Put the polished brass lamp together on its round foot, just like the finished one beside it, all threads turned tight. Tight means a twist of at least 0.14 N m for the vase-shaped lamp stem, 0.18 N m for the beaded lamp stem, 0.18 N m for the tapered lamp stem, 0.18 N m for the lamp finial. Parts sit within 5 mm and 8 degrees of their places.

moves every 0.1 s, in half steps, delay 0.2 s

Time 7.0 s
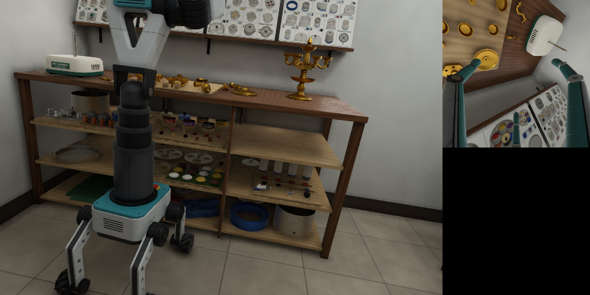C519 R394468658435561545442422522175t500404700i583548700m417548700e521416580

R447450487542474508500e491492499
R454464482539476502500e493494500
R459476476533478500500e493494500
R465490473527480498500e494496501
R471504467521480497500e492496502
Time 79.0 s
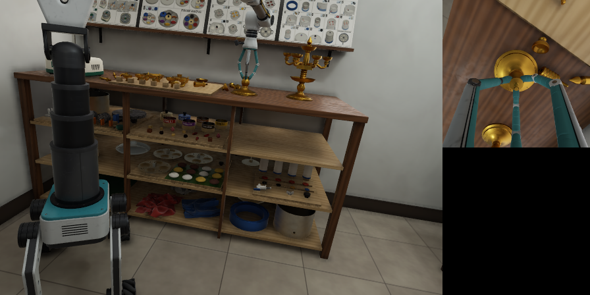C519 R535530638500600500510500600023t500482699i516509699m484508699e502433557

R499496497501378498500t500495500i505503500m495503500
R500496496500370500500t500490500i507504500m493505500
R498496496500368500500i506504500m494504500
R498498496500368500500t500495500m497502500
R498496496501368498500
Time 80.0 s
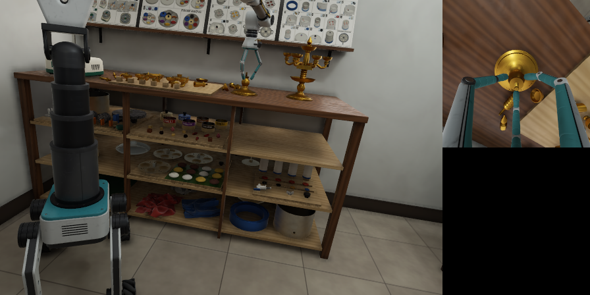C519 R535530638500600500404500471042t500472699i524514699m476514700e502433557

R498496496501368498500
R498496496501374498500
R498498496501412498500
R498498496500454500500
hold
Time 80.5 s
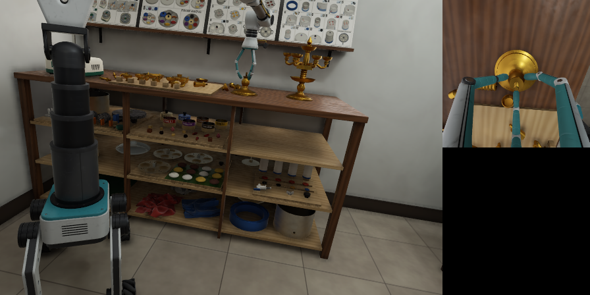C519 R535530638500600500457500410042t500472699i524514699m476514700e502433557

hold
hold
R498496496500504500500t500502500i498499500m502499500
R498496496500510500500t500504500i496498500m504497500
R498496496500520500500m504497500
R497496498500530500500t500504500i496498500m504498500
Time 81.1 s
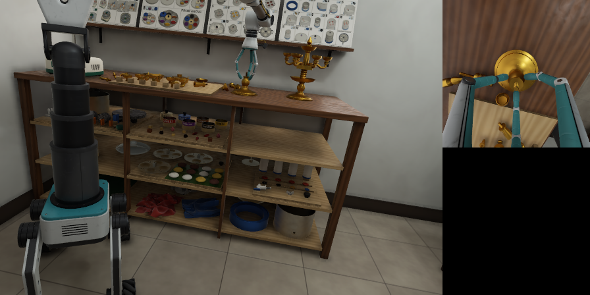C519 R535530638500600500462500408040t500474699i523513699m477513700e502433557

R497496498500544500500t500504500i496498500m505498500
R498496496500556500500t500504500i496498500m504498500
R499496497500564500500t500504500i496498500m504497500
R499496497500568500500t500504500i496498500m504497500
R499496497500568500500t500504500i496498500m504497500
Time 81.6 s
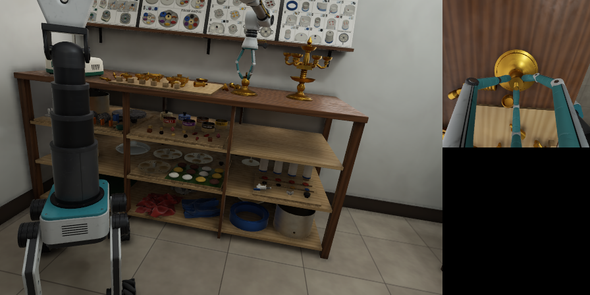C519 R535530638500600500432500426025t500481699i516510699m484509700e502433557

R498498496500568500500t500504499i494497498m506496498
R498496496500568500500t500514495i480489492m520488491
R498496496501570498500t500525490i467482484m533480483
R498496496501570498500t500528488i464480481m536478480
R498496496500568500500t500524490i467483484m532479483
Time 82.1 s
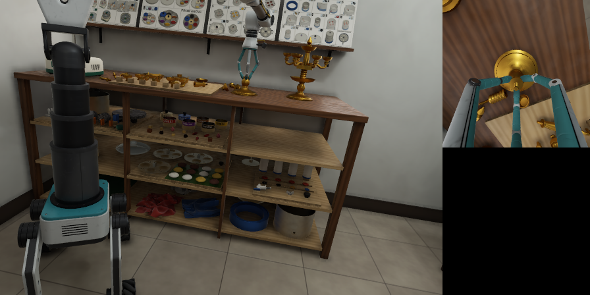C519 R535530638500600500405500470020t500484699i515508699m486509699e502433557

R499496497500568500500t500518493i474487488m525483488e499518509
R499496497500568500500i474488489
R498496496501568498500
R498496496501568498500i473488488
R498496496498568499500
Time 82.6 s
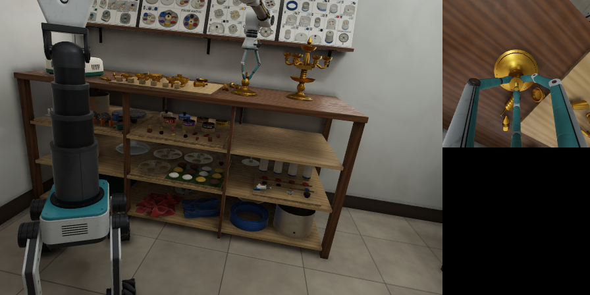C519 R535530638499600500401499517020t500484698i515508699m486509699e502433557

R498496496500570500500
R497496498500570500500
R498496496500568500500
R498496496498568499500
R498496496498568499500i473489489m525482488
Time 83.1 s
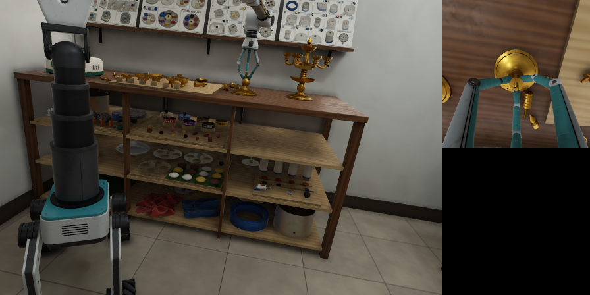C519 R535530638500600501426499568020t500484698i514507699m486509699e502433556

R498496496498570499500
R498496496500568500500
R498496496500568500500
R498496496500568500500
R498496496499570502500
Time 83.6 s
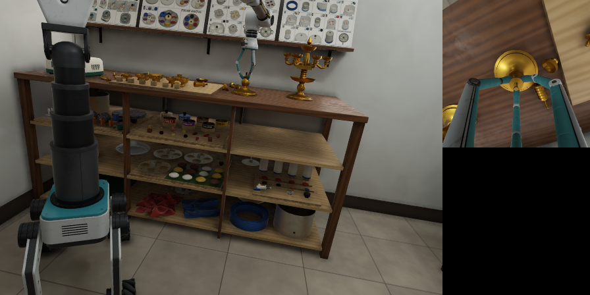C519 R535530638500600501470499595020t500484698i514508699m486509699e502432556

R498496496499566502500i472490488m524482488
R498496496497554501500
R497496498498538499500
hold
R498496496500508500500
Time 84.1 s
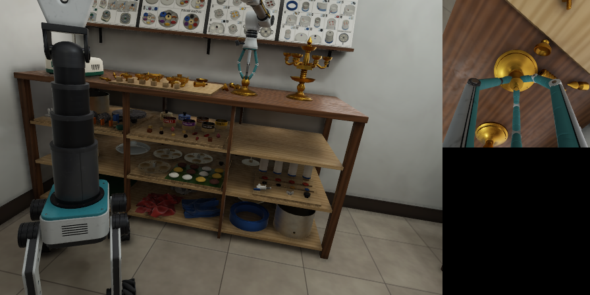C519 R535530638500600500514500599020t500484698i514508699m486509699e502432557

hold
hold
hold
R499494497500498500500t500509497i486495495m513491495
R499494497500494500500t500499500i500500501m500500501
R498494496500486500500i501500500m499501500
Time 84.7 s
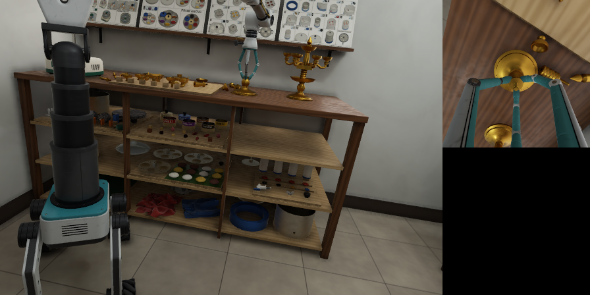C519 R535530638500600501517499599020t500483698i514508699m486508699e502432557

R498494496499474502500t500499500i501501500m498501500
R498496496500438500500t500499499i501501499m498501499
R497496498500400500500t500498500i502501500m498501500
R497496498500372500500t500491500i508504500m493504500
R498496496500362500500t500491501m493504500
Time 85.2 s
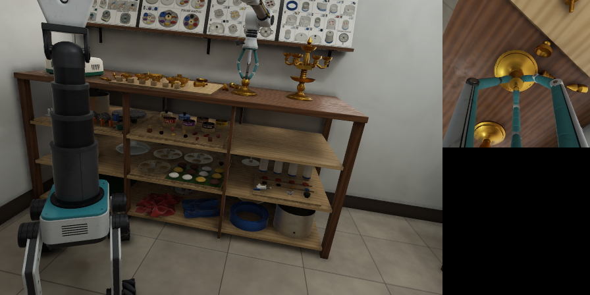C519 R535530638500600500484500599026t500480698i517510699m483510699e502432557

R498496499501360498500t500494501
R498496499501360498500
R498496496501360498500
R498498496500362500500
R498498496500362500500
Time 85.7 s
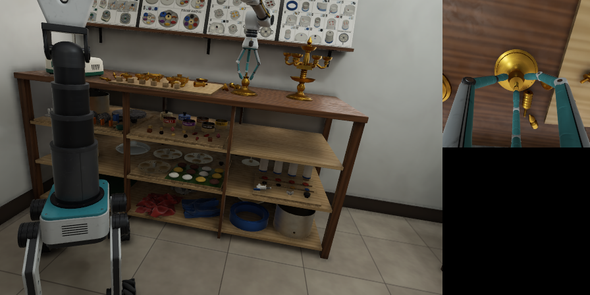C519 R535530638500600500403500525042t500472699i524514699m476514699e502432557

R498496496500360500500
R498496496501360498500
R498496496501360498500
R498496496501362498500
R498496496500360500500
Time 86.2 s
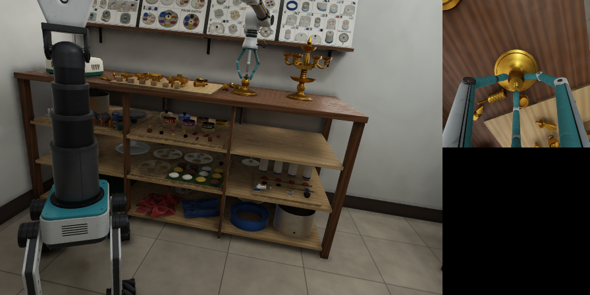C519 R535530638500600500431500428042t500472699i524514699m476514699e502432557

R497496498500360500500e499520509
R498496499500368500500
R498496499502408501500
R498498496500454500500
R498498496500486500500
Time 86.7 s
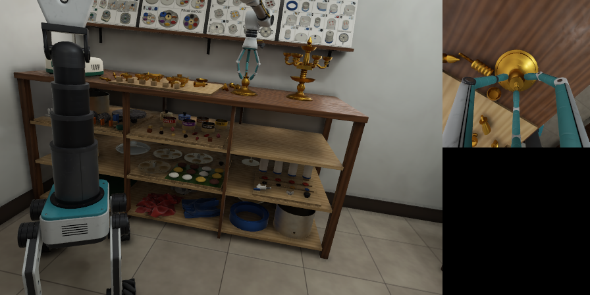C519 R535530639500600500514500401042t500472699i524514699m476514699e502433557

hold
R498496496
Rt500503500i498499500m502499500
R498496496500504500500t500505500i496498500m504498500
R498496496500510500500t500505500
R497496498500518500500t500505500i496498500m504498500
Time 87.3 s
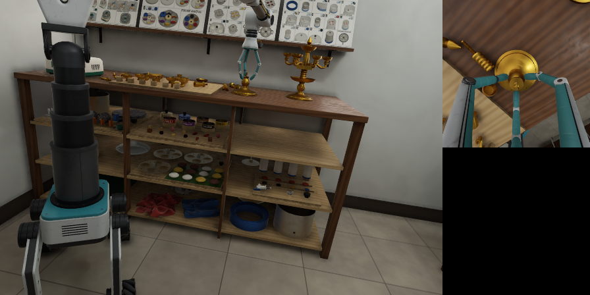C519 R535530638500600500517500401040t500474699i523513699m477513699e502433557

R498496496500528500500t500505500i496498500m504498500
R498496496500544500500t500505500i496498500m504498500
R498496496500558500500t500505500i496498500m504498500
R499496497500574500500t500501500i496498500m504498500
R499496497500584500500t500499500i496498500m504498500
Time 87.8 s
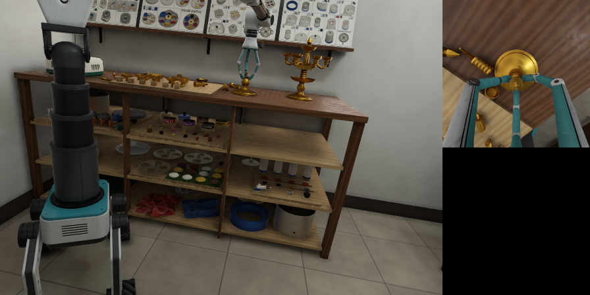C519 R535530638500600500491500400025t500482700i517510699m484510699e502433557

R498496496500590500500t500502500i499499500m500499500
R497496498501590498500t500514496i487493495m513490495
R497496498501590498500t500525491i472485487m527483487
R498496496500592500500t500531486i462479480m537478480
R498494496500592500500t500529487i462480480
